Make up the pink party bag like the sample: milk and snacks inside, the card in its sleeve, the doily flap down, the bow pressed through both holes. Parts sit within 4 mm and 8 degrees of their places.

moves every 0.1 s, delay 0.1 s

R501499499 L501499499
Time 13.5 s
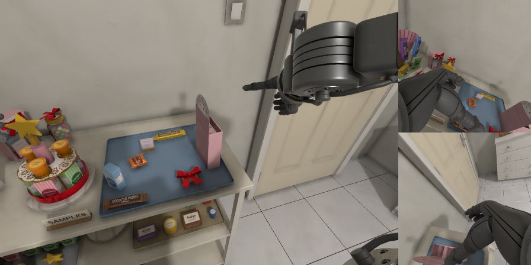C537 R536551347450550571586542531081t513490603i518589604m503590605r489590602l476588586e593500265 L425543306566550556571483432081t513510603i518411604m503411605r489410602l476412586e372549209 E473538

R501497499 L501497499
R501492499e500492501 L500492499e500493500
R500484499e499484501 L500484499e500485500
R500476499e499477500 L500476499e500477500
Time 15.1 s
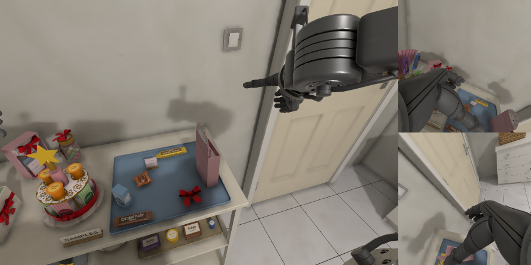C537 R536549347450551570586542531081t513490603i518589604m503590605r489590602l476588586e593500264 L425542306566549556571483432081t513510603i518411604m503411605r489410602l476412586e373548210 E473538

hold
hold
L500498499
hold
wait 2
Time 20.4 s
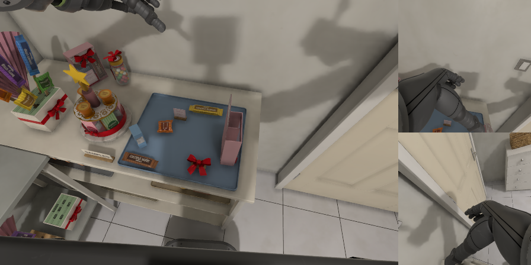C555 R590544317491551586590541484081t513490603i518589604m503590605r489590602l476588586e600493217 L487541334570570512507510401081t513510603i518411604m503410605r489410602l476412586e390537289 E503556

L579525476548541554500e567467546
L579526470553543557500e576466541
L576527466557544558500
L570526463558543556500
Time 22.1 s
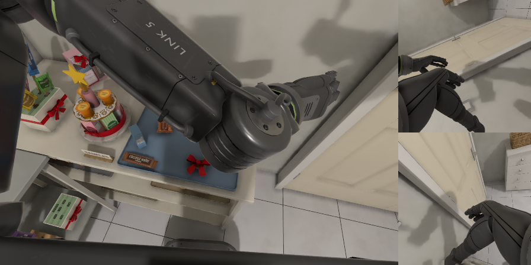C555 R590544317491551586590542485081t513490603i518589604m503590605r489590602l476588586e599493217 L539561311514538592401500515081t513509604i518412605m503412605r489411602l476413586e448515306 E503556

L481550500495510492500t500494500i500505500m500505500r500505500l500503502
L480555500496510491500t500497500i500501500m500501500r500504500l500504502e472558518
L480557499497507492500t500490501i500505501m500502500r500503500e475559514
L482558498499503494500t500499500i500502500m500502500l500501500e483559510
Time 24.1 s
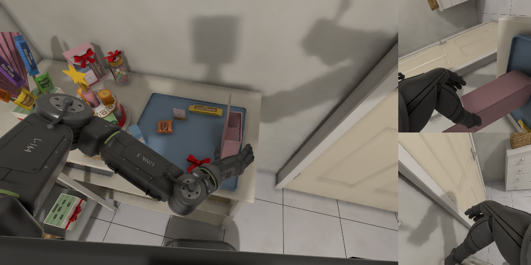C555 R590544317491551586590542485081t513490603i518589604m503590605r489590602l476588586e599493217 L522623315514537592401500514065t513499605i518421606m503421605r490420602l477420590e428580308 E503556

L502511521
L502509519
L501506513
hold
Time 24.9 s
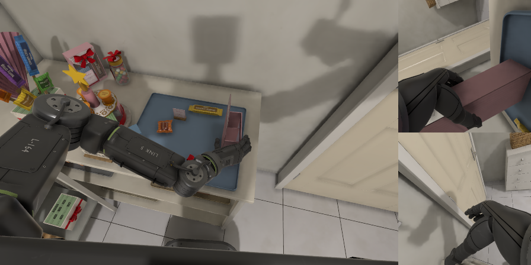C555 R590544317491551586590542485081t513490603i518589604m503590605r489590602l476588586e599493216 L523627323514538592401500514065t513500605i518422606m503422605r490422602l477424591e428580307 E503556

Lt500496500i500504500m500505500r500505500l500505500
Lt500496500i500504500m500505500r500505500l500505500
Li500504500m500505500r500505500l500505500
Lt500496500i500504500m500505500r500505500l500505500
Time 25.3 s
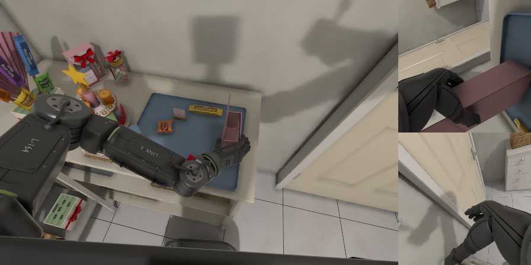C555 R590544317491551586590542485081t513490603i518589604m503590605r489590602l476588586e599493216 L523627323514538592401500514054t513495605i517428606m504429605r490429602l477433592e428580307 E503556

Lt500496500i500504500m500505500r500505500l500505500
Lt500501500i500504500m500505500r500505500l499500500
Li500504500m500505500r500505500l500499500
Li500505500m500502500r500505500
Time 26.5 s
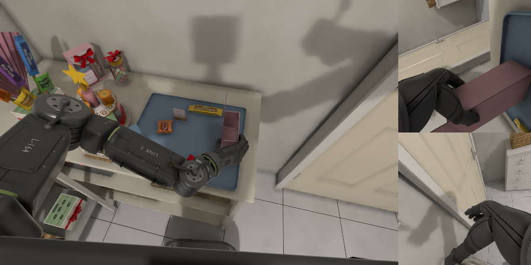C555 R590544317491551586590542485081t513490603i518589604m503590605r489590602l476588586e599493216 L523627323514538592401500515044t513494604i518437605m503437605r489438602l477436592e428580307 E503556

hold
hold
Ll500501500
hold
L499499498
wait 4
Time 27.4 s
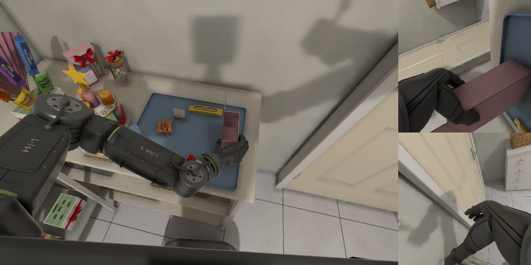C555 R590544317491551586590542485081t513490603i518589604m503590605r489590602l476588586e599493216 L523627323514538592401500515043t513494604i518438605m503438605r489438602l477438592e428580307 E503556

R499500499500500501500
R498503498500501505500
R497507498499503511500
R495512497499504519500e511510500
R493516497499506527500e515514499
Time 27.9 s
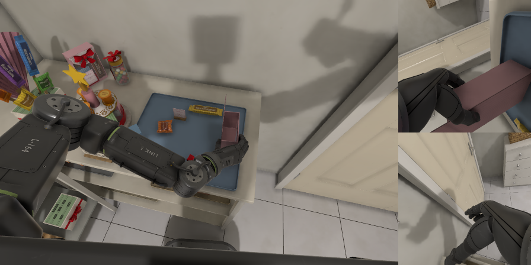C555 R589546316488550586584551482081t513490603i518589604m503590605r489590602l476588586e601495216 L523627323514538592401500515043t513494604i518438605m503438605r489438602l477438592e428580307 E503556

R489519497498507535500e519519499
R484520498498508542500e523524500
R478518500497510549500e526529501
R473514503497511555500e528534503
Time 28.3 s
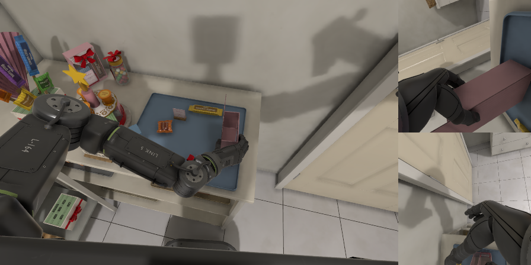C555 R584553316474542587549583474081t513490603i518589604m503590605r489590602l476588586e608502216 L523627323514538592401500515043t513494604i518438605m503438605r489438602l477438592e428580307 E503556

R469508506496513561500e529539506
R467500511496514567500e529544508 Lt499480498l500501500
R468491515494516572500e529549511
R473483520491518575500e527553515
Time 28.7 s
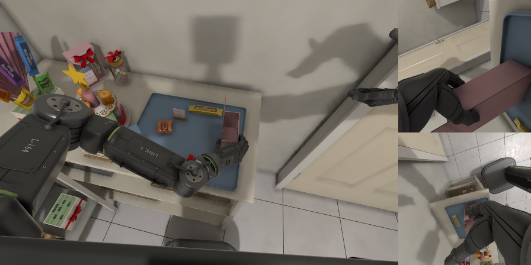C555 R573553320464521591472590468081t513490603i518589604m503590605r489590602l476588586e618516218 L523627323514538592401500515043t513494604i518438605m503438605r489438602l477438592e428580307 E503556

R480477526488519578500e525556520
R489476532484519580500e522559523
R498479537479519581500e517560529
R505488542473518580500
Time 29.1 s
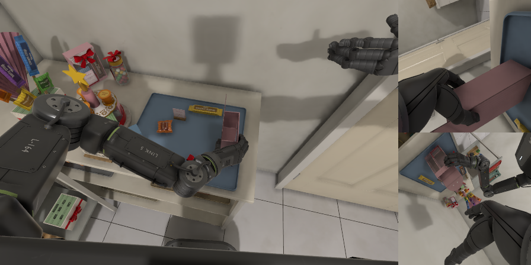C555 R569545330474508596406522473081t513490603i518589604m503590605r489590602l476588586e626536225 L523627323514538592401500515043t513494604i518438605m503438605r489438602l477438592e428580307 E503556

R508499547468517578500
R508514551463515575500
R506529554458513571500e496555544
R503544555454512565500e491550544
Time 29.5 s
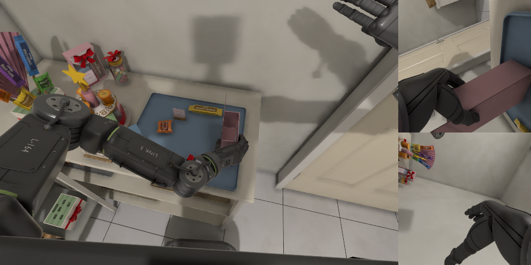C555 R572549348477527593427432502081t513490603i518589604m503590605r489590602l476588586e627556238 L522627323514538592401500514043t513494604i518438605m503438605r489438602l477438592e428580307 E503556

R498557553450511556500
R492570548446510546500e483539544
R486578538444507537500e481534542
R478581525444502528500e479530539 Le502497502
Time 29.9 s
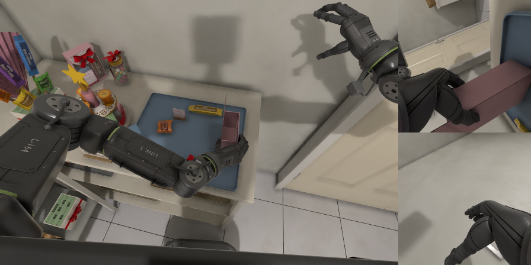C555 R571573364460561569479421558081t513490603i518589604m503590605r489590602l476588586e622569253 L522627323514538592401500514043t513494604i518438605m503438605r489438602l477438592e428580307 E503556

R472576510445496522500e479524536
R466565495449489517500
R462550484454484515500
R461534476461480515500
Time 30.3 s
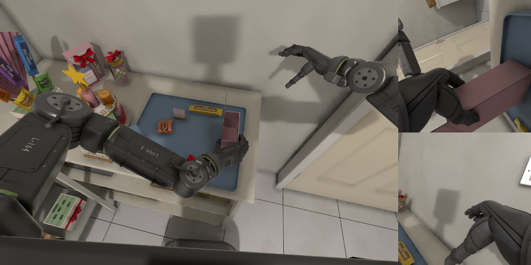C555 R559598364439577518486466593081t513490603i518589604m503590605r489590602l476588586e615577264 L523627323514538592401500515043t513494604i518438605m503438605r489438602l477438592e428579307 E503556

R463520473468479514500e482509524
R467509474475479514500e485504521
R473501477481481512500
R479497481485484511500
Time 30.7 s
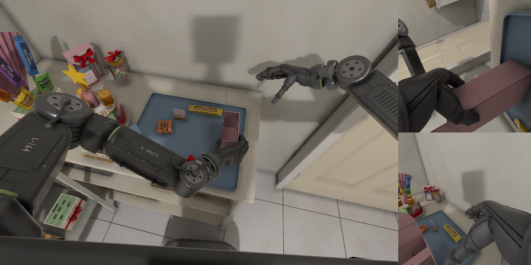C555 R547603354427565477465494594081t513490603i518589604m503590605r489590602l476588586e610579271 L523627323514538592401500514043t513494604i518438605m503438605r489438602l477438592e428579307 E503556

R485495485490488508500
R491496490494493505500
hold
hold
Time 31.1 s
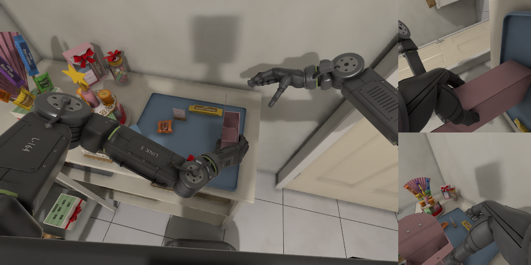C555 R544601350426556463456500590081t513490603i518589604m503590605r489590602l476588586e608580274 L523627323514538592401500515043t513494604i518438605m503438605r489438602l477438592e428579307 E503556

R499499499 Lt501480498i499512497m500506498r501502500l500501500
hold
hold
hold
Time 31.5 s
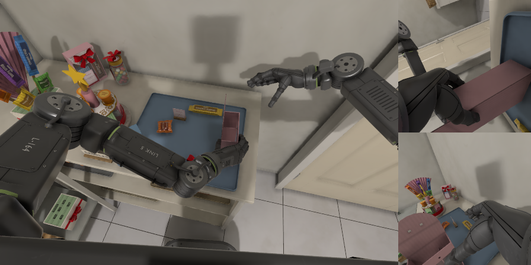C555 R543601350426556463456500590081t513490603i518589604m503590605r489590602l476588586e608580274 L523627323514538592401500515043t513494604i517438605m503438605r490438602l477439592e428579307 E503556

hold
R498498498
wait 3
L499487500500501500500
L498476501500503500500
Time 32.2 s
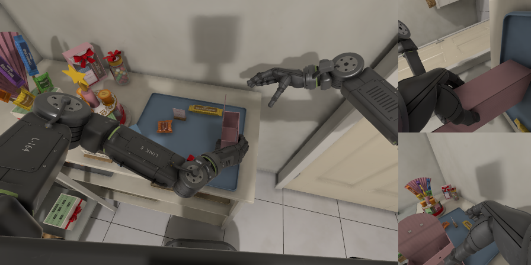C555 R543601350426556463456500590081t513490603i518589604m503590605r489590602l476588586e608580274 L523627323514538592401500515043t513494604i517438605m503438605r490438602l477439592e428579308 E503556

L496473504500509500500
L494477506501515500500
L491482508500519500500
L490484508500521500500e471472496
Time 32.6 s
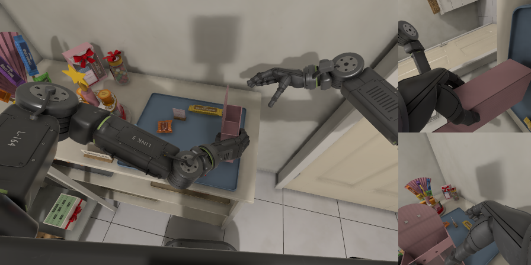C555 R543601350426556463456500590081t513490603i518589604m503590605r489590602l476588586e608580274 L522618324524537590403500526043t513494604i517438605m503438605r490438602l477439592e421570308 E503556

L490485509500522500500e471474494
L490486509500523500500
L491486509500523500500
L491487509500523500500
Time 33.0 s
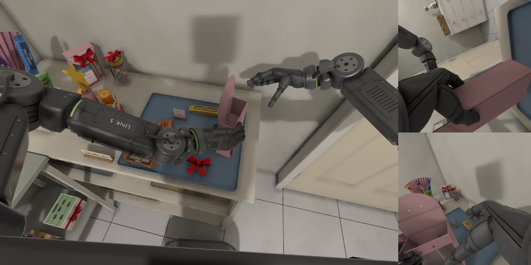C555 R543601350426556463456500590081t513490603i518589604m503590605r489590602l476588586e608580274 L520613327547537580414500551043t513494604i517438605m503438605r490438602l477439592e411563306 E503556

L491487509500523500500
L490487510500523500500
L490487510500522500500
L490487510500522500500
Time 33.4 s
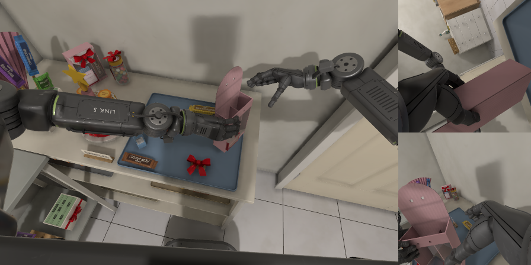C555 R543601350426556463456500590081t513490603i518589604m503590605r489590602l476588586e608580274 L518609330567537564431500572043t513494604i517438605m503438605r490438602l477439592e405569300 E503556

L491487510500522500500t499480498i499511498m501506498r500502500l500501500
L492487509500522500500
L495490505500515500500
L497495502500508500500
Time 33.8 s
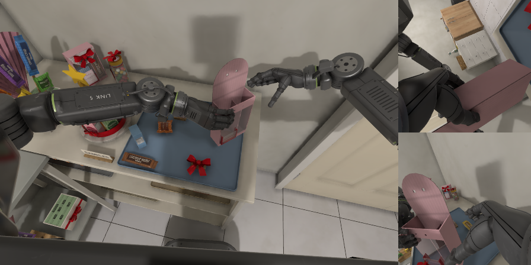C555 R543601350426556463456500590081t513490603i518589604m503590605r489590602l476588586e608580274 L515605334581538545452500588043t513494604i517438605m504438605r490438602l476439592e406572300 E503556

hold
hold
hold
R489509493498500500500t500502501i500498501m500497500r500497500l500498501
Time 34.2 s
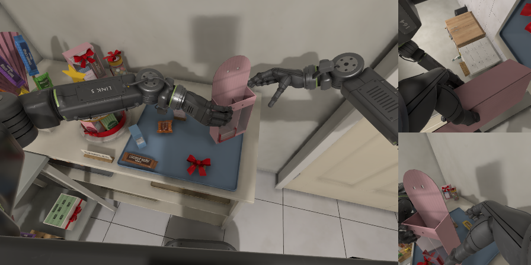C555 R543601349426556463456500590081t513490603i518589604m503590605r489590602l476588586e608580274 L515604334583538541455500589043t513494604i517438605m504438605r490438602l476439592e406572301 E503556

R479518487496501500500t500508501i500492501m500492500r500492500l500494503
R473524483496501500500t500505501i500495501m500499500r500495500l500496502
R474522484497501499500t500514502i500493501m500496500r500493500l500495503
R476521485t500504500i500497500m500496500r500497500l500501500
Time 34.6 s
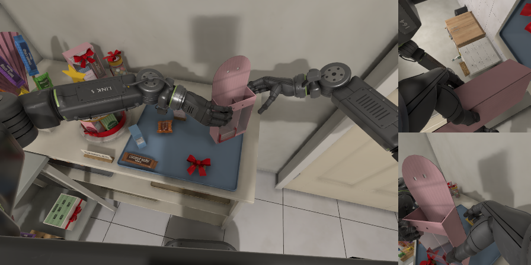C555 R536608345426555461456504590073t513498605i518582606m503585605r490583602l476583589e608583272 L515604334583538541455500589043t513494604i517438605m504438605r490438602l476439592e406572301 E503556

R478518488499500500500i500497500r500496500l500499500
R485512491t500499500i500501500m500499500l500498501e497504501
R492505495t500513500i500494500m500496500r500499500
Rt500500499i500499500m500498500
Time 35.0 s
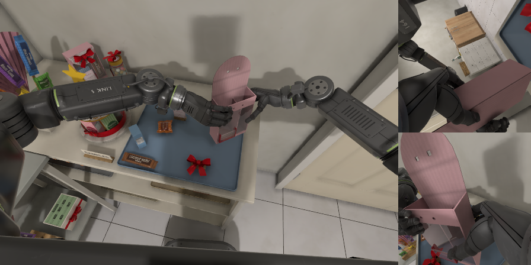C555 R530613342426554461456505590063t513503605i518578606m503580605r490579602l476581589e607585272 L515604334583538541455500589043t513494604i517438605m504438605r490438602l476439592e407572301 E503556

Rt500503500i500499500m500498500r500496500l501496502
Rt500512499i500493500m500494500r500493500l501493502
Rt500503500i500498500m500495500r500496500l500497501
Rt500501499i500498499m500495500r500495500l500496501
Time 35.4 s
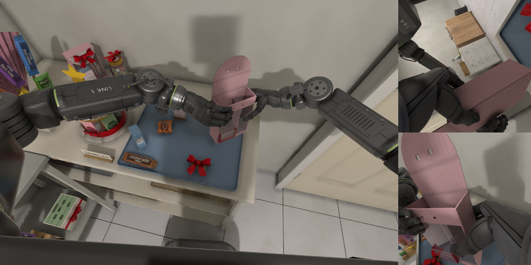C555 R530613342426554461456505590049t513512605i518573606m503575605r490574602l477575591e607585272 L515604334583538541455500589043t513494604i517438605m504438605r490438602l476439592e406572301 E503556

Rt500496500i500499499m500495500r500495500l500494500
Rt500498500i500497500m500495500r500495500
Ri500495500m500495500r500495500l500496500
Ri500495500m500495500r500495500l500495500
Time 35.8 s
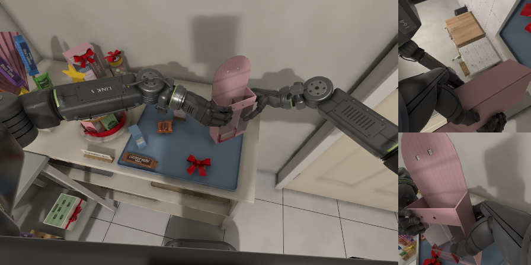C555 R530613342426554461456505590049t513508605i518570605m504569605r490569602l477569592e607585272 L515604334583538541455500589043t513494604i517438605m504438605r490438602l476439592e406572301 E503556

Ri500495500m500495500r500501500l500495500
Ri500495500m500501500r500501500l500495500
Rt500504500i500498500m500499500r500499500l500498500
Rt501517498i500492499m500495499
Rt502527495i500486498m500492498r500496499
Rt502529493i500484497m500491498r500496499 Lt498480498i501511498r500503499l501501500
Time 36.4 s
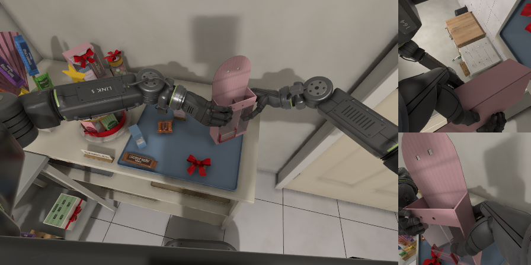C555 R530613342426554461456505590043t513511604i518567605m503567605r490567602l477564592e607585272 L515604334583538541456500590043t513494604i517438605m504438605r490438602l476439592e407572301 E503556

Rt502530492i499481496m500488497r500495499l500498500
Rl500496500
hold
Rt502530492
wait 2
Lt499490499i500506499m500503499r500501500
Lt501500500i500501500m500501500r500501500
Lt500501500i500499500m500499500r500499500l500499500
